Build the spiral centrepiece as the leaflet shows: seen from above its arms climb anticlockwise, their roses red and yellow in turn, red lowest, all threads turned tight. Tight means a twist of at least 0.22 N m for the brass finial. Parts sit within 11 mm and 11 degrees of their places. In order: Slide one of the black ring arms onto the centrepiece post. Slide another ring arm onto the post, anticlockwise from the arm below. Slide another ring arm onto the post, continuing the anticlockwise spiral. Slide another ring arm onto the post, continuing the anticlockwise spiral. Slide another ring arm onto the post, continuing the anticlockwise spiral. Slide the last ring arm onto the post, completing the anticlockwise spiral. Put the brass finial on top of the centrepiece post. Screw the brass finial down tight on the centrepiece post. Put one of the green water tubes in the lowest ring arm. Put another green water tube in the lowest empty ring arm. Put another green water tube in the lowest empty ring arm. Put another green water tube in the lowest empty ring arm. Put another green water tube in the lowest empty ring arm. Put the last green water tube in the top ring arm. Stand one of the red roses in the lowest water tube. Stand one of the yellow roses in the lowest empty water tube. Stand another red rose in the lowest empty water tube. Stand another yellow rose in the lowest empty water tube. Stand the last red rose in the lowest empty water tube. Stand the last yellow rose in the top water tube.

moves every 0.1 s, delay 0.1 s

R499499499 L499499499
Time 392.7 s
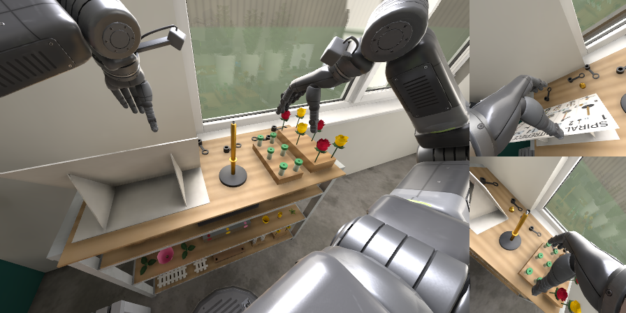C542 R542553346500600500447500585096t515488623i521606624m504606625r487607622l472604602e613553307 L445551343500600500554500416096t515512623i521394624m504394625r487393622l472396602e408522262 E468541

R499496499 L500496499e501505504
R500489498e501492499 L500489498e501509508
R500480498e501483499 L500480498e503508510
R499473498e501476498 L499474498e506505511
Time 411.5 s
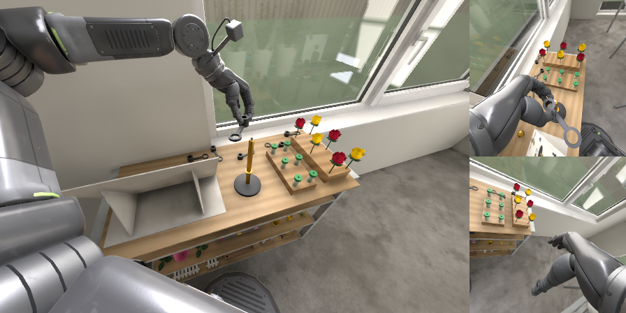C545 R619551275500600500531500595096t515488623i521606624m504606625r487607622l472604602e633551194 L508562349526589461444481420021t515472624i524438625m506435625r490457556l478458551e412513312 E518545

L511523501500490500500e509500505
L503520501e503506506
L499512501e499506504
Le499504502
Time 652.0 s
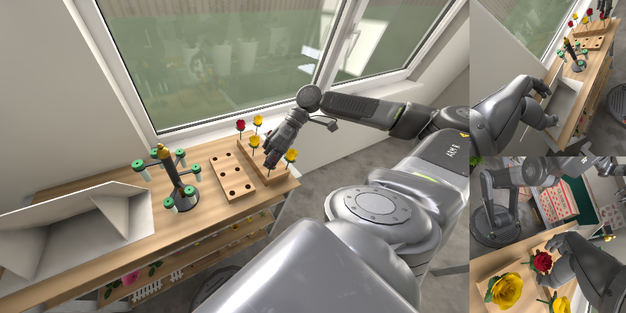C547 R535607346479597514443500418056t515512624i524582625m507583625r490540566l479539560e611551311 L393548252500600500484500401047t515484624i524423625m506422625r490460566l479461559e377546168 E465547

Rt500504500i500495500m500495500
Ri500495500m500495500
Rt500503500i500496500m500495500
Rt500499500i500496500m500495500
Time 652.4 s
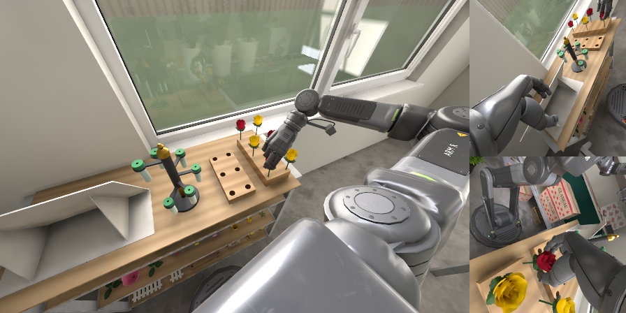C547 R535609346479597514443500418045t515517624i524576625m506577625r490540566l479539560e611551311 L393548252500600500484500401047t515484624i524423625m506422625r490460566l479461559e377546168 E465547

Ri500501500m499500500
Rt500505500i500499500m500499500r500500499l500500499
Rm500501500r500500497l500500497
Rm500498500
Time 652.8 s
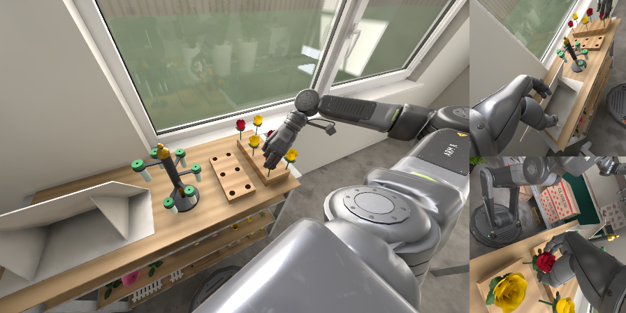C547 R535609346479597514443500418045t515516624i524575625m506576625r490540566l479539559e611551311 L393548252500600500484500401047t515484624i524423625m506422625r490460566l479461559e377546168 E465547

R500500500i500497500m500496499r500500497
Rr500501498l500500498
Rr500501498
Rt500504499
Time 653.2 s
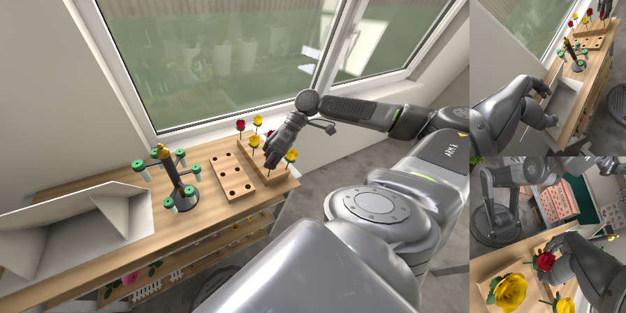C547 R535609346479597514443500418042t515517625i524574625m506575625r490541562l479540556e611551311 L393548252500600500484500401047t515484624i524423625m506422625r490460566l479461559e377546168 E465547

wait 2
R499498501
R499493501
R499486501
R499477500e502501498
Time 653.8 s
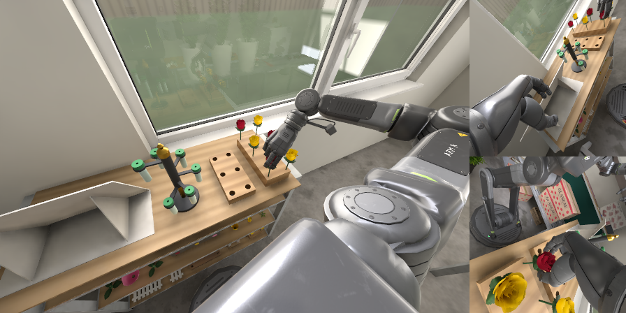C547 R535608346479597514443500418041t515518624i524573625m506574625r490541561l478540555e611551311 L393548252500600500484500401047t515484624i524423625m506422625r490460566l479461559e377546168 E465547

R499470500e501502499
R499467500e501502499
R498466500
R491462497
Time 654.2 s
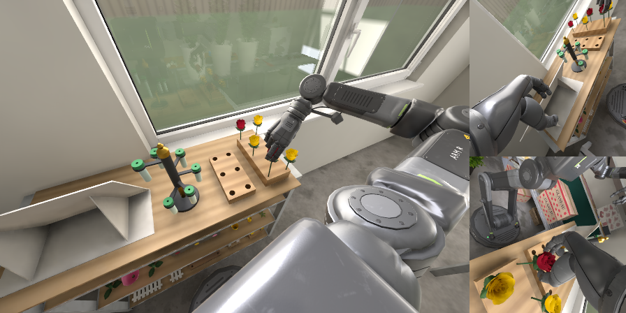C547 R535597346479597515443500418041t515518624i524573625m506574625r490541561l478540555e612551310 L393548252500600500484500401047t515484624i524423625m506422625r490460566l479461559e377546168 E465547

R482458493
R471459488
R463464485
R456470483500499501500
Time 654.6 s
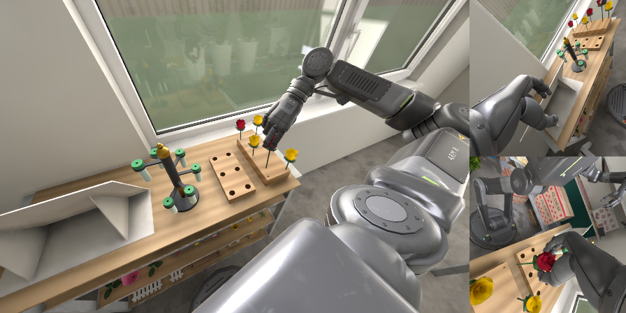C547 R529581344479597515443500418041t515518624i524573625m506574625r490541561l478540555e608552315 L393548252500600500484500401047t515484624i524423625m506422625r490460566l479461559e377546168 E465547

R453475482
R452480481e468502532
R451482480e465498531
R450484479
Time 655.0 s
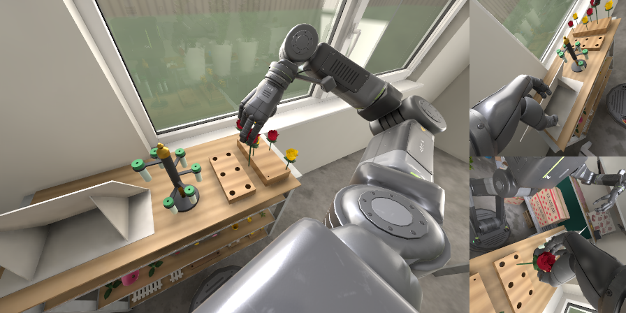C547 R511570336479597515444500417041t515518624i524573625m506574625r490541561l478540555e597554328 L393548252500600500484500401047t515484624i524423625m506422625r490460566l479461559e377546168 E465547

R449486479
R449488479
R449489479500501501500
R450491479e452491518
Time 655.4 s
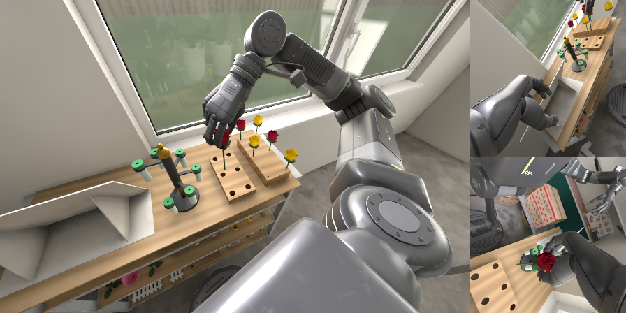C547 R490565327479597514444500417040t515518624i524573625m506574625r490541561l478540555e578553340 L393548252500600500484500401047t515484624i524423625m506422625r490460566l479461559e378546168 E465547

R450494478500500501500e452489514 Le500500499
R450497478
R450502478t501504500i499498500
R452509480
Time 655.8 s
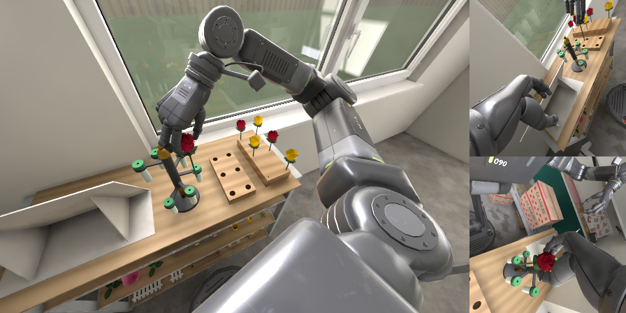C547 R469563318479597515443500418040t515518624i524573625m506574625r490541561l478540555e558549346 L393548252500600500484500401047t515484624i524423625m506422625r490460566l479461559e378546168 E465547

R455518481
R466528485e473508501
R477534490
R490530496
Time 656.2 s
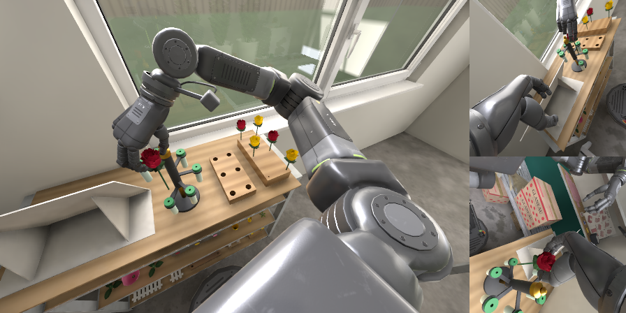C547 R451569310479597515443500418040t516518624i523573626m506574625r490541561l478540555e541550348 L393548252500600500484500401047t515484624i524423625m506422625r490460566l479461559e378546168 E465547

R498521499
R502510500
R502504500500500501500
hold
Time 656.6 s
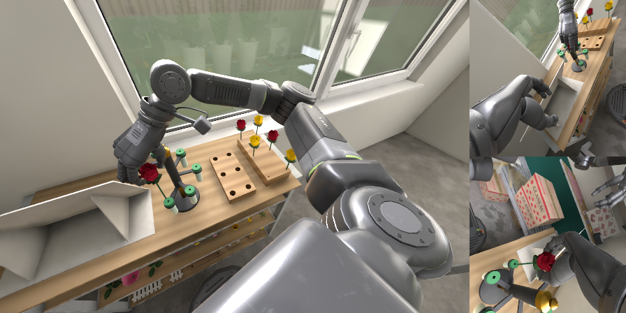C547 R448579309478596515443500418040t516518624i523573626m506574625r490541561l478540555e539554348 L394548252500600500484500401047t515484624i524423625m506422625r490460566l479461559e378546168 E465547

hold
hold
hold
hold
R504499500
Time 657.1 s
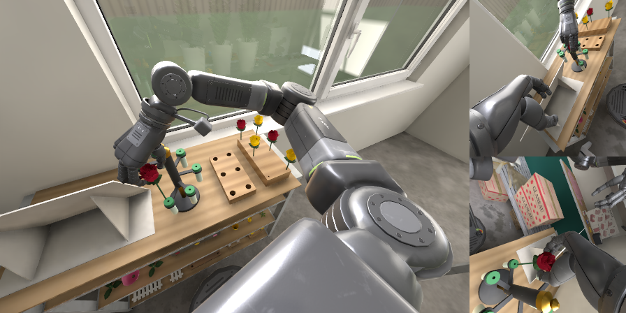C547 R447579309477596515443499418040t516519624i523573626m506574625r490541561l478540555e539554348 L393548252500600500484500401047t515484624i524423625m506422625r490460566l479461559e378546168 E465547

hold
R503499500t499504499i500498499m500498500
hold
hold
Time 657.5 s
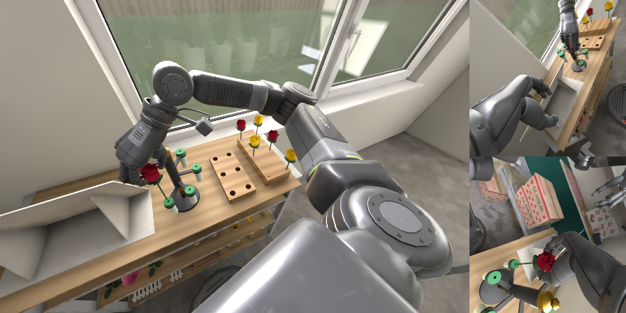C547 R448579309477596515443499418040t515519624i523573625m506574625r490541561l478540555e540554348 L393548252500600500484500401047t515484624i524423625m506422625r490460566l479461559e378546168 E465547

hold
R500500501
R499500501
R500502500
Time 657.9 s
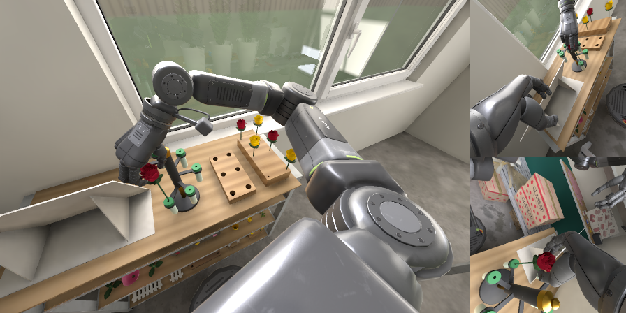C547 R448579309477596515443499418040t515519624i523573625m506574625r490541561l478540555e540554348 L393548252500600500484500401047t515484624i524423625m506422625r490460566l479461559e378546168 E465547

R501503500
R501504500
R501505500
R502507500
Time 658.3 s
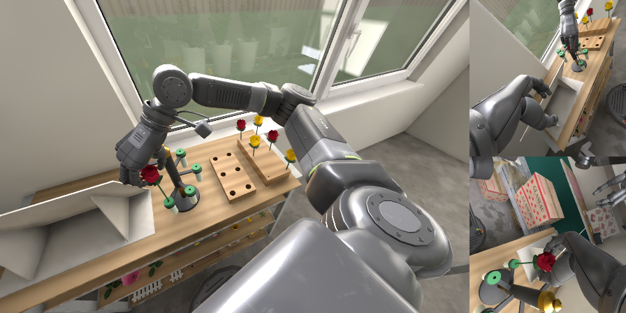C547 R447581309477596515443499418040t515519624i523573625m506574625r490541561l478540555e540555348 L393548252500600500484500401047t515484624i524423625m506422625r490460566l479461559e378546168 E465547

R503510500
R503514499501500501500
R504519499501500502500
R504522500501500502500
